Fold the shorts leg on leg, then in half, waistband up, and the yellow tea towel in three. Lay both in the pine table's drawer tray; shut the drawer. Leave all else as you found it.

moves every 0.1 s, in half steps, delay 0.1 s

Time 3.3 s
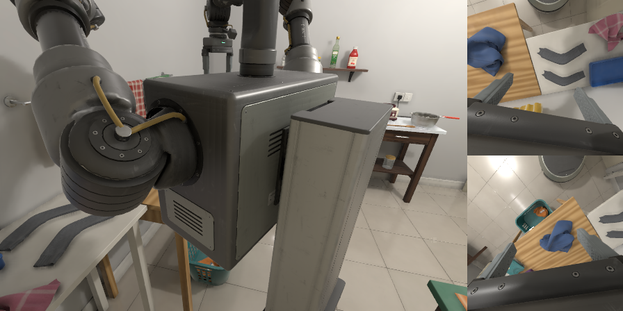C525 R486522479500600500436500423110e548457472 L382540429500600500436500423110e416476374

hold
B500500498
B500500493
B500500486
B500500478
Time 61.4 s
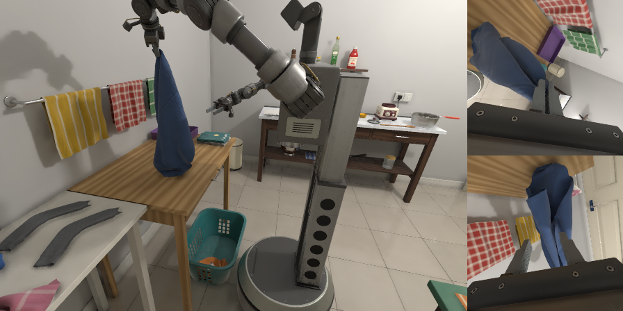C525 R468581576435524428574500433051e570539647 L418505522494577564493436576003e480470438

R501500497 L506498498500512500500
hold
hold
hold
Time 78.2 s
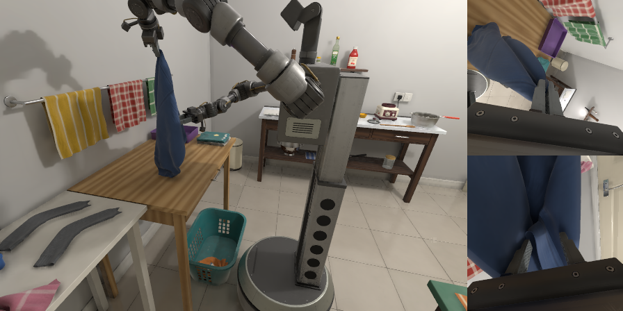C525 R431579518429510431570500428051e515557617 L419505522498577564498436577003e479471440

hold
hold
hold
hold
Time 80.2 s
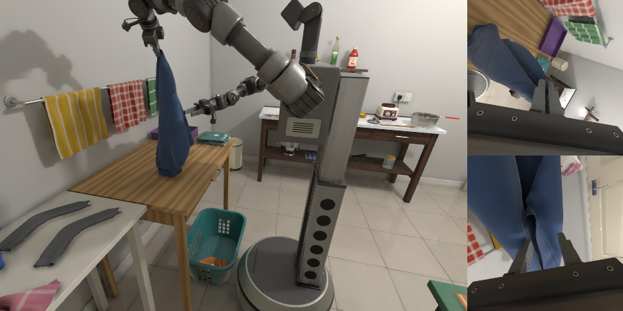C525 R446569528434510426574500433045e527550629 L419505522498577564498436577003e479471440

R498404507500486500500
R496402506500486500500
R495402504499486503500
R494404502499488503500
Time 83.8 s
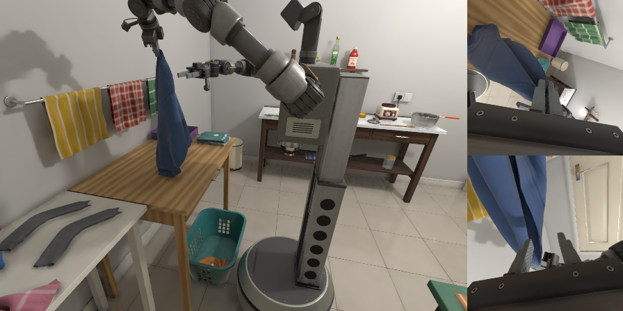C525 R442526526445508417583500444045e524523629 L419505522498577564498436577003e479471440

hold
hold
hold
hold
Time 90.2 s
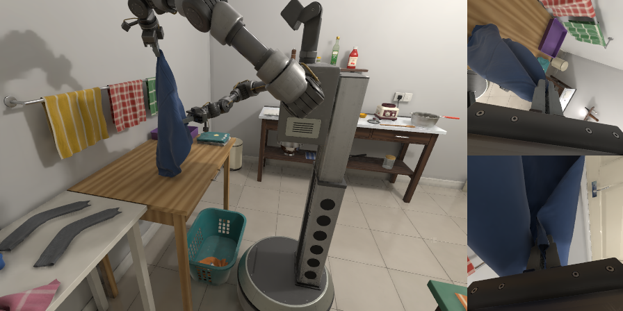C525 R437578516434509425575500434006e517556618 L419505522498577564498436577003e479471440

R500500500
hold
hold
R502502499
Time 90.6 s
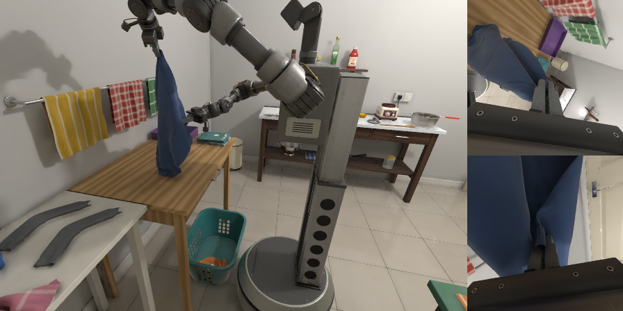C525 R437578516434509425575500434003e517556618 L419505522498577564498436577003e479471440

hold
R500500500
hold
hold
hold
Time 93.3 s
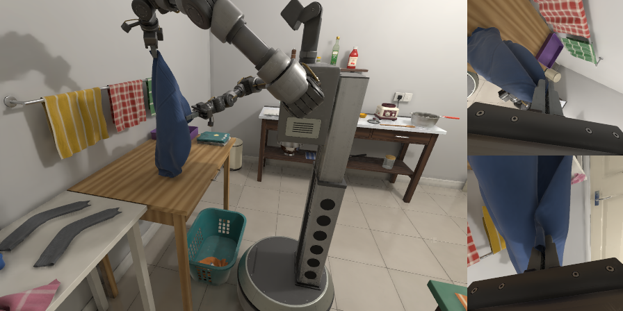C525 R443575525431516429572509432003e524549627 L415506519484576564482435573003e480469434

R516472552520506502500e531448529 L478504486502462499500e511488490
R512472549522506503500 L479504488502464499500e511488496
R508468548526506502500 L480504490503468501500
R502466548530508502500 L482506489503470503500
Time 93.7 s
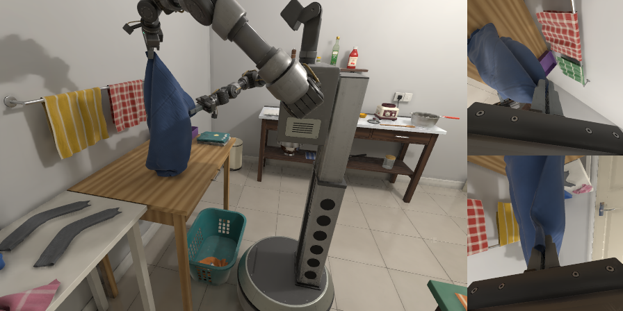C525 R446570536428525435569520431003e530539633 L410507517468575558464433566003e482467432

R492464551535508503500 L480506490503472503500
R484462552537510502500 L479506488503474503500
R476458553536510500500 L480506490503476503500
R469454553536510500500 L480506492503474503500
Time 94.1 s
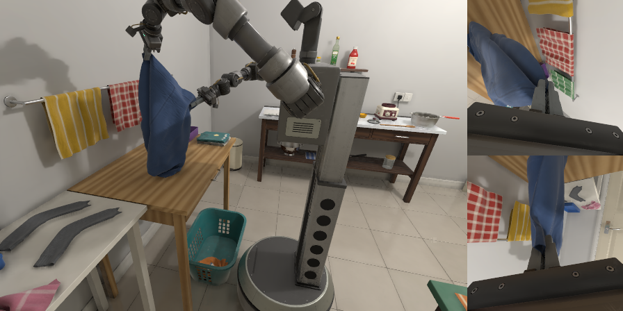C525 R445563546424537446565537434003e533526635 L406509515456573552454431556003e482466432

R466452554537508502500 L478506493503474501500
R463452553537508502500e489428480 L478508493503474501500
R458450550535510503500e485428474 L478510493503474503500
R457448548536510500500 L478510493503474503500
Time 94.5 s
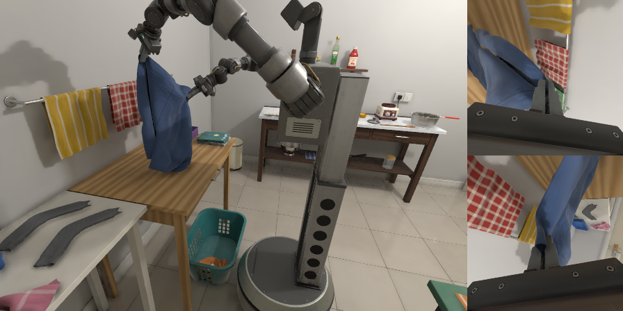C525 R438554557421548461561554441003e532513633 L402510513446571545445430546003e482467435

R458448544535510498500 L476510491503476503500
R455446543537508496500 L474508492503478503500
R451448542537508496500 L474512492501478504500
R447446542536506494500 L472512493502480506500
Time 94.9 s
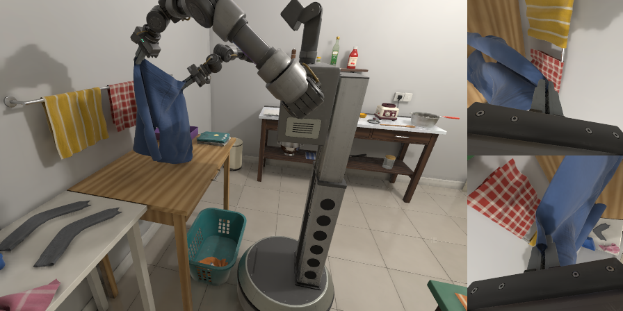C525 R429544566419555479558566453003e528499626 L397513512438569537440428535003e482468439

R445444542535506492500 L473514495502480506500
R440440542535506492500 L470514493501480504500
R437440538535508492500e460444421 L471514495501480504500
R435440537536508494500e458448413 L471514495502480506500
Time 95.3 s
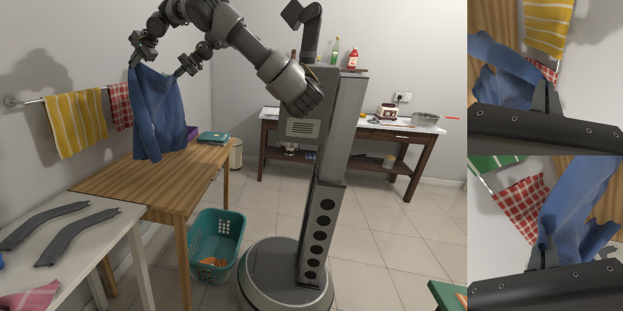C525 R418533575422562497560573468003e521488614 L391515510431567528438426526003e480471444

R434440535534506495500e459458411 L471514495502482506500
R446452527528504495500 L475512494503486503500
R458464521520504497500 L482508496503490501500
R479480512 L493504498501494502500
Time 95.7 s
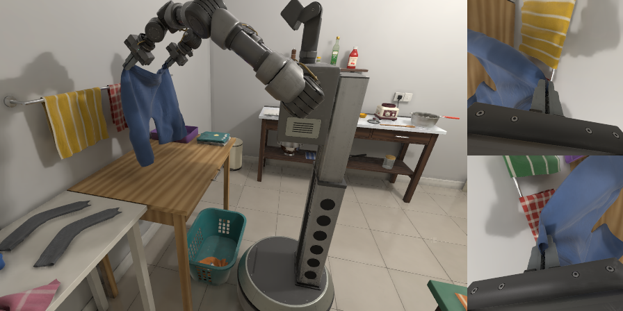C525 R405522582425565514562576482003e513480597 L385518510427565520438424517003e479475450

L500500500
hold
hold
hold
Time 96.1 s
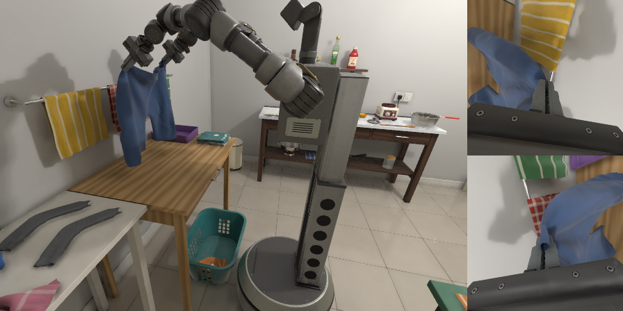C525 R402519583425564518562577484003e511479593 L384519509426564518438423516003e479476451

hold
R499498498502500499500
R499498498 L499498498
L499498498
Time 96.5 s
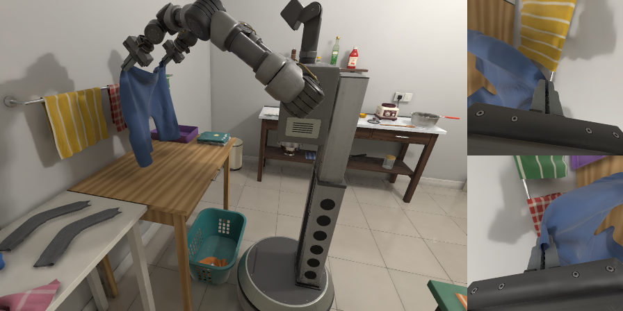C525 R402519583426564518562577485003e511479593 L384519509426564518438423516003e479476451

R501498497
hold
hold
hold
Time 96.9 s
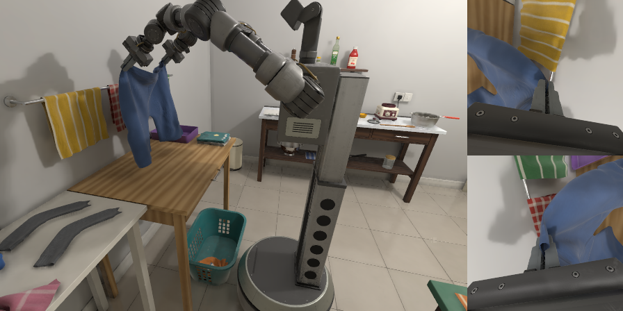C525 R402519583426564518562577485003e511479592 L384519509426564518438423516003e478476451

hold
hold
hold
R502498499
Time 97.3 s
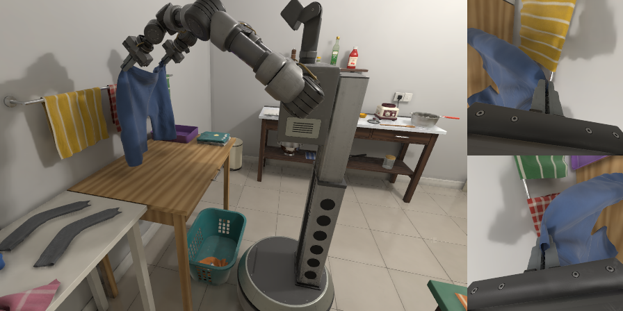C525 R402519583426564518562577485003e511479592 L384519509426564518438423516003e478476451

hold
hold
hold
hold
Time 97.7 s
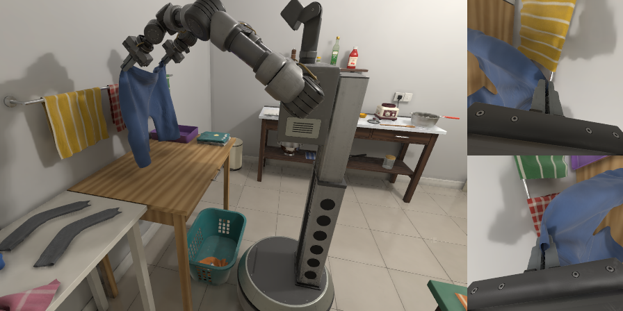C525 R402519583426564518562577485003e511479592 L384519509426564518438423516003e478476451

hold
hold
hold
hold
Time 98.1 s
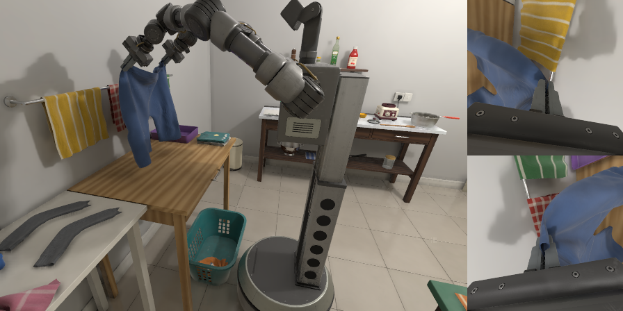C525 R402519583426564518562577485003e511479592 L384519509426564518438423516003e478476451

hold
hold
hold
hold
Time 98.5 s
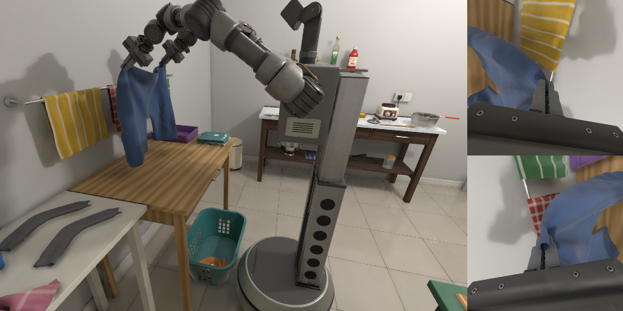C525 R402519583426564518562577485003e511479592 L384519509426564518438423516003e478476451

hold
hold
hold
hold
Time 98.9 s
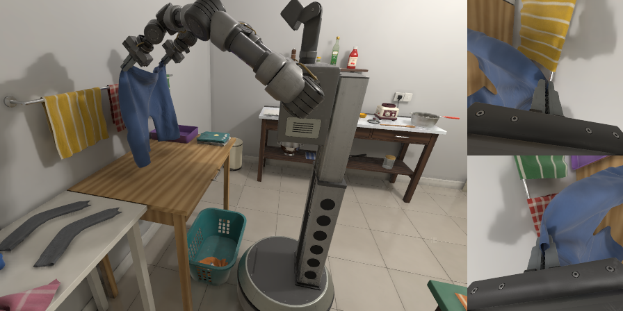C525 R402519583426564518562577485003e511479592 L384519509426564518438423516003e478476451

hold
hold
hold
hold
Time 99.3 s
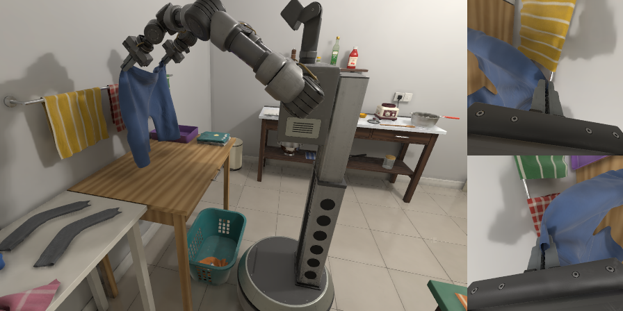C525 R402519583426564518562577485003e511479592 L384519509426564518438423516003e478476451

hold
hold
hold
hold
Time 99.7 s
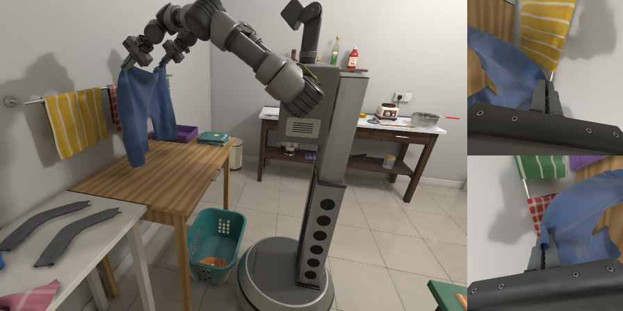C525 R402519583426564518562577485003e511479592 L384519509426564518438423516003e478476451

hold
hold
hold
hold
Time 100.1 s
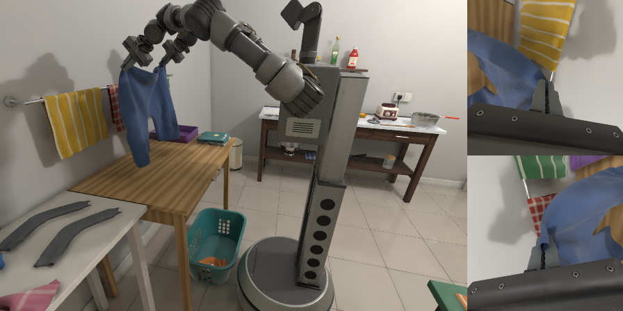C525 R402519583426564518562577485003e511479592 L384519509426564518438423516003e478476451

hold
hold
R496500501501500502500 L496500499
R489502504501500504500 L487502500501498504500
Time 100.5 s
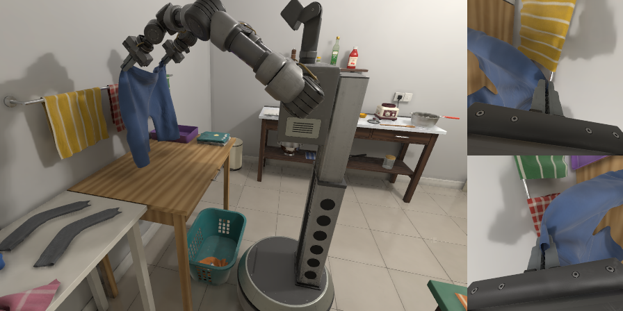C525 R402519583426564518562577485003e511479592 L384519509426564518438423516003e478476451

R479506507502500506500 L477506501502498506500
R472508510503500508500 L472508503503500508500
R468508513503500509500 L467508503503500509500
R468508513503500509500 L467508503503500509500
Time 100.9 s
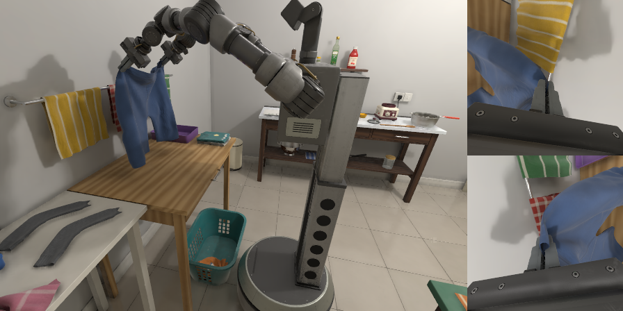C525 R398520584424562519560579485003e509481592 L380520509424562518440421515003e477479453

R470506512503498509500 L466508501503500509500
R472506510501498510500 L469506502503500509500
R470506512501500510500 L467506503503500509500e484534508
R470508512503500509500 L468506505501500510500e482538508
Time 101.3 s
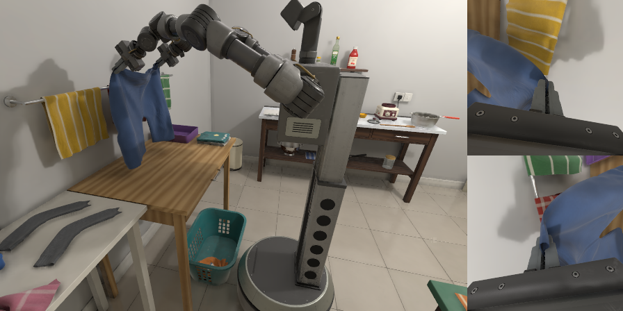C525 R392522587420557519555582487003e506485592 L373522510420557520445418513003e474484454

R470506512503500509500 L466508501501500508500
R470506510503500509500 L466508501503500509500
R470508510503500509500 L469508502503500509500
R472506510503500509500 L472506503503500509500
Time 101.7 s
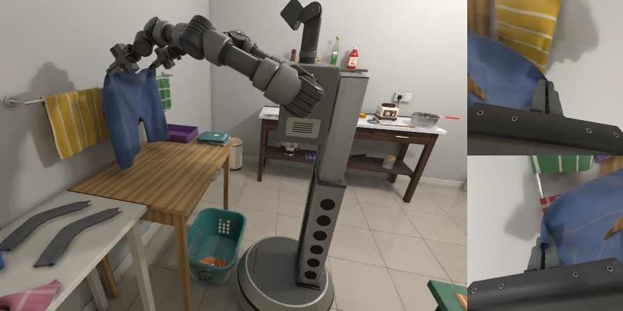C525 R385524589417552520550586488003e503489591 L366524510417552520449415513003e471491456

R477504508503500508500 L475502502503500508500
R483502506500500506500 L481502500502500506500
L489500499
R498498501501500502500
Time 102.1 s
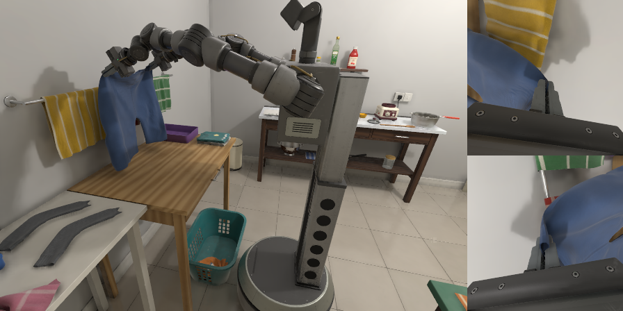C525 R380525591414547520546588489003e501493589 L361525511415548521454412511003e470496459

hold
hold
hold
hold
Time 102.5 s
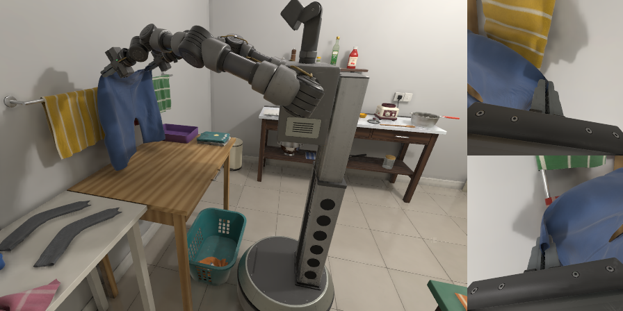C525 R380525591414547520546588489003e501494589 L360526511415547521454412511003e470497460

hold
R503498501 L503498501
hold
hold
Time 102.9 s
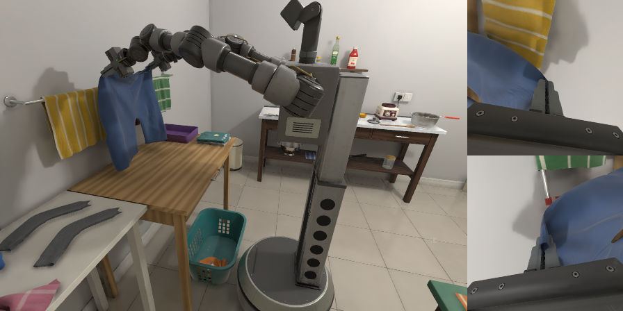C525 R380525591414547520546588489003e501494589 L360526511415547521454412511003e470497460

hold
R502498499
hold
hold
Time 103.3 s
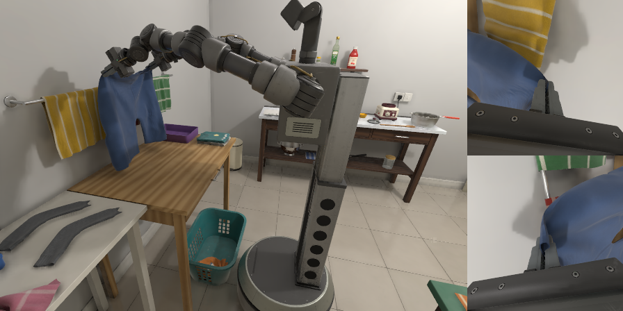C525 R380525591414547520546588489003e501494589 L360526511415547521454412511003e470497460

hold
hold
hold
hold
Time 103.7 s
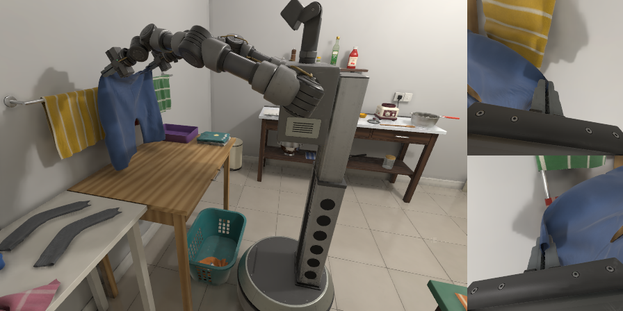C525 R380525591414547521546588489003e501494589 L360526511415547521454412511003e470497460

hold
hold
hold
hold
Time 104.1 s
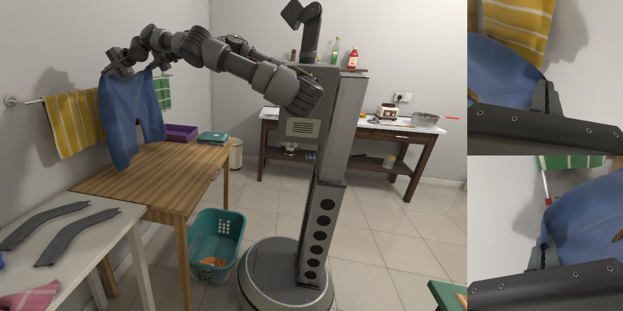C525 R380525591414547521546588489003e501494589 L360526511415547521454412511003e470497460

hold
R516512497500500500500 L515512495500498500500
R531528492499500498500e518492528 L531528492499498498500e487488450
R552546486498500494500 L552546486498500494500e482486428
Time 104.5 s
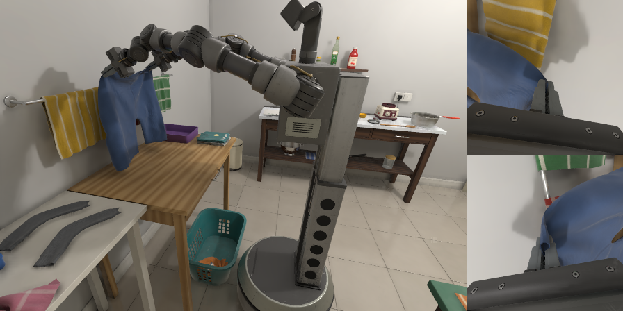C525 R381526591414547521546588489003e501494590 L361527511415548521454412511003e470496459

R566558482497500492500 L566558482499502492500e485482425
R572566482499500492500 L571566480499500492500
R574570481499500490500 L574570481499500490500
R572572482497500491500 L574572483497500491500
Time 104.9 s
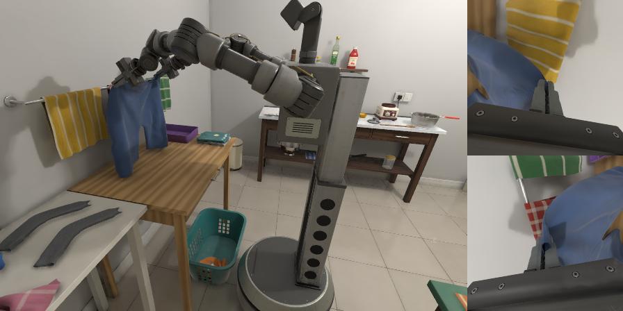C525 R392537588416551520550586488003e507493600 L373538508417551520450414512003e467493445

R573572484497500491500 L572572482497500491500
R571572484499500490500e516510528 L569574480497500491500
R572572482499500490500e512512523 L571572480499500490500
R571572480499500490500e509514520 L574572481499500490500
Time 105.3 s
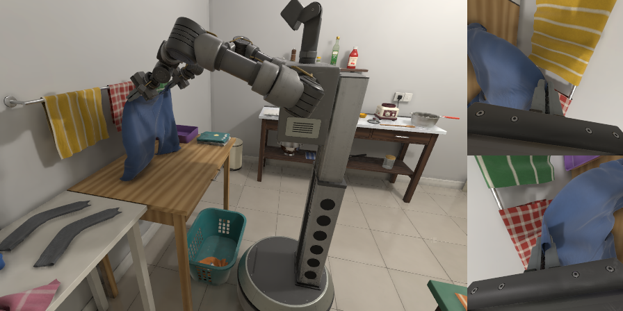C525 R407552585420557519555582486003e511495607 L387552505420557519445418514003e465494436

R572572482497500491500e509516520 L572572482497500491500
R570572482497500491500 L570574482497500491500
R571572484499500492500 L570574482497500491500e494516496
R568572483499500492500 L569572480499498490500
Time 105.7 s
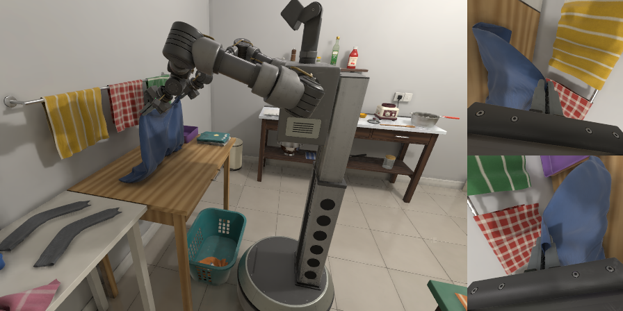C525 R420565581423561518559579485003e512498611 L400565502423561519441421515003e464497433

R571574480499500490500 L572574482499498490500
R572572482497500491500 L571572480497500491500
R566568484497500492500e492522501 L566568484497500492500
R555558488497500492500 L556558485497500492500
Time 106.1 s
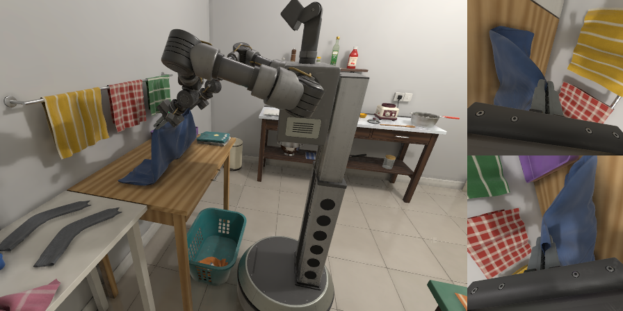C525 R435581578427566518564575484003e512504613 L416581497427567518435425516003e462502433

R540544488 L541544490
R523524494 L521522493499500496500
R509508497501500497500 L509508497
L502500499
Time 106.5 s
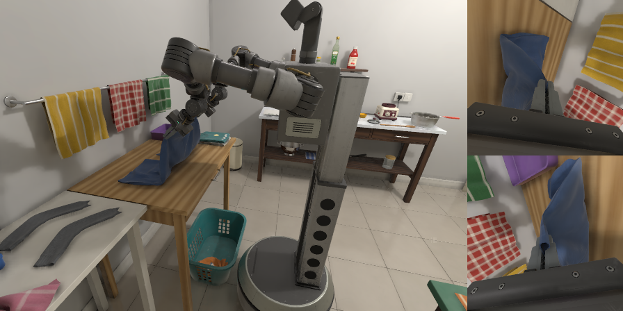C525 R444591575429569517567573483003e511507613 L424591495430569517433428517003e461506435

hold
hold
hold
hold
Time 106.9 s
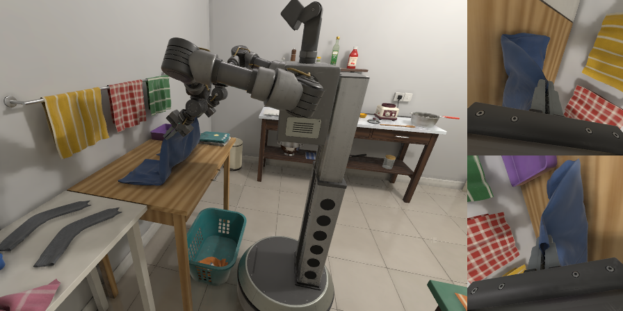C525 R444591575430569517567572484003e510507613 L425591495430569517433428517003e461506435

hold
hold
hold
hold
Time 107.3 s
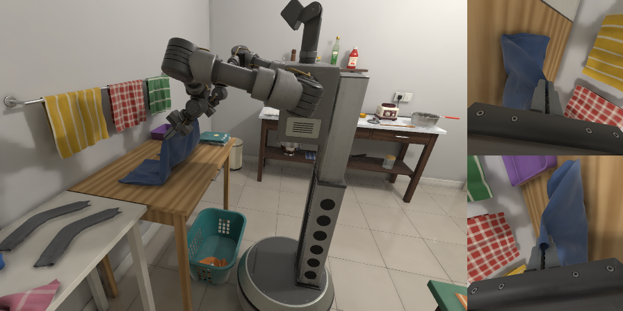C525 R444591575430569517567572484003e510507613 L425591495430569517433428517003e461506435

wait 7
R511512501499500498500 L513512500499500498500e501500508
R525526498499500496500 L527526497499500496500e500510517
R540544499497500492500 L546544497498500494500e498522524
R550556498497500491500 L556554496499500492500e497532528
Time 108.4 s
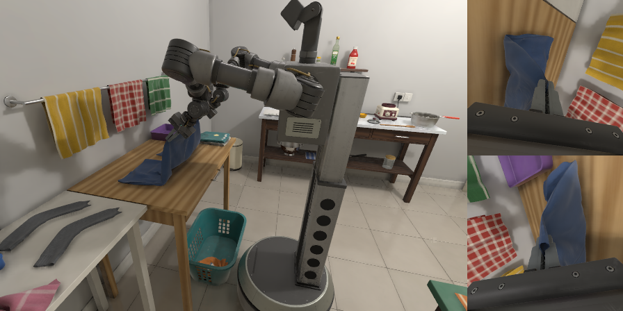C525 R447594575431570517568571483003e510508613 L428594495431571517431429517003e461507436

R556562498497500491500 L562562496499500490500e498534530
R558564497499500490500 L564564495496500489500e499536534
R558564497499500490500e500556513 L563564493497500491500e500540536
R558564495499500490500e503564516 L564564495497500491500e503544539
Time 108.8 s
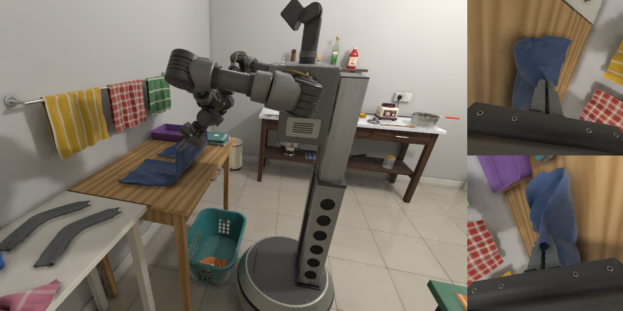C525 R458607575436575516573566482003e510515614 L440607494436575516427434518003e460514442

R558564497497500491500e505560515 L564566495499500490500e502548535
R558564497497500491500e503550509 L562564496499500490500
R560564496499500490500e503550503 L561564494497500491500
R559564494498500488500e510560509 L561562494496500489500
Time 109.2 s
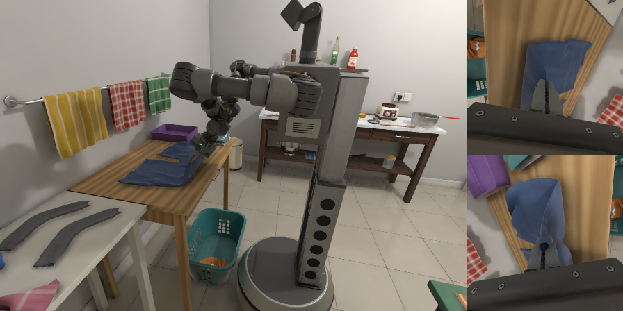C525 R470620574441579514577561481003e510527617 L453620493441579515423439519003e461523449

R559564494496500489500e520566514 L563564493496500489500
R562564496496500489500e522564516 L563564493498500488500
R561564494497500491500e518558511 L564564495499500490500
R559562494499500490500 L559562494497500491500
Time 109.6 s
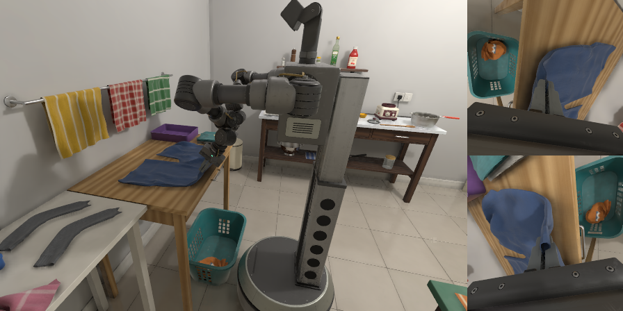C525 R481631573446583513581555480003e513539619 L464631492446583513419444520003e463534456

R549552494499500492500 L551552493497500492500
R537538496498500494500 L537536496498500494500
R520520497499500496500 L520520497
R508506499 L508508499499500498500
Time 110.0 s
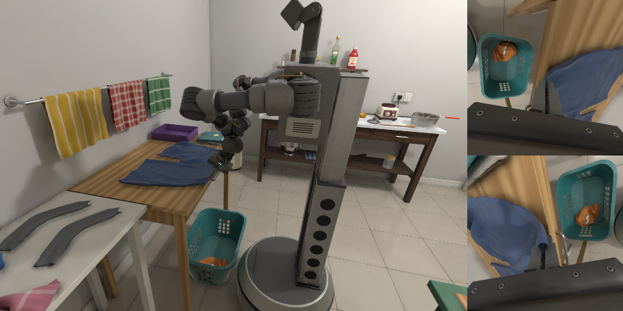C525 R491642572451586512584550479003e516549620 L474642491451586512416449521003e465544461

hold
R500500500
hold
hold
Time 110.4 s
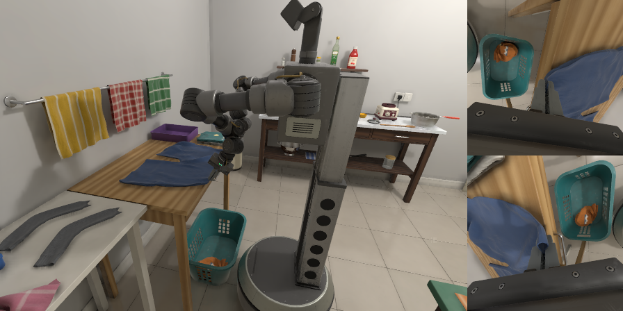C525 R491643572451587512584550479003e517549621 L475643491451586512416450521003e466545461

hold
hold
hold
hold
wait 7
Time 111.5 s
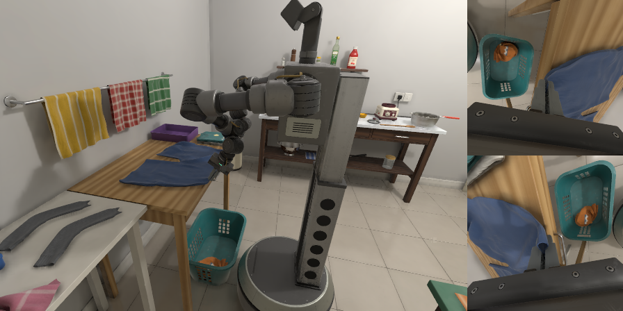C525 R491643572451587512584550479003e517549621 L475643491451586512416450521003e466545461

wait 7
R500500500500500500523 L500500500499500498523
hold
hold
L500500500
hold
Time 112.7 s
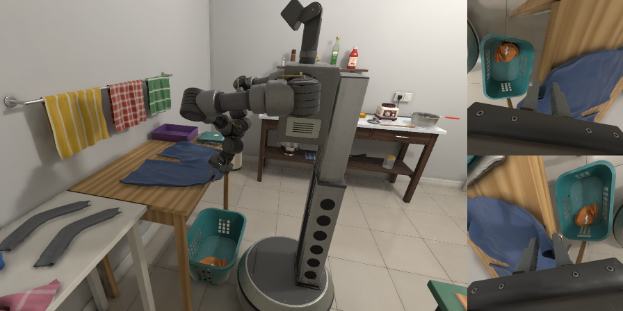C525 R491643572451587512584550479026e517549621 L475643491452587512416450521026e465545461

hold
hold
hold
hold
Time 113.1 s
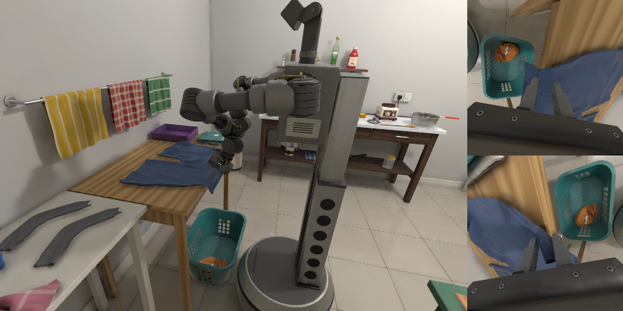C525 R491643573451587512584550479026e517549621 L475643492452587512416450521026e465545460

hold
hold
hold
hold
